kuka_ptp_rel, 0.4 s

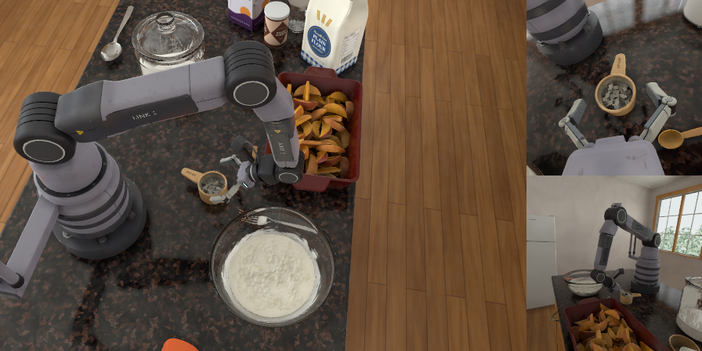R joints -15 69 100 14 66 3, 253 113 60, -82 1 -57, 1 100 0, 92. Camera 425 -421 973, -6 53 -85, 99 16 3

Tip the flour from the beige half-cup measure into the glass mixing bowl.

PTP_REL {A1 -0.53, A2 3.20, A3 0.08, A4 0.87, A5 -3.09, A6 -0.55}
